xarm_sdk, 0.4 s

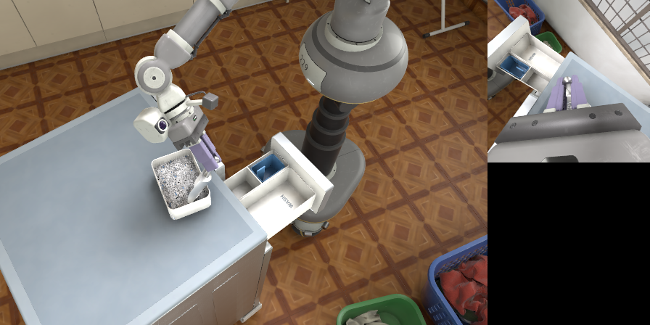R 585 294 269, -30 60 -74, 54 74 39, 14. Camera 719 739 1021, -22 -47 -85, -92 39 2
arm.set_servo_cartesian([584.8, 294.0, 268.8, 152.5, -33.2, 159.8])
arm.set_gripper_position(128)

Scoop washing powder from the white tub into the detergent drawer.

arm.set_servo_cartesian([587.8, 266.9, 246.5, 152.5, -29.6, 161.0])
arm.set_gripper_position(1)
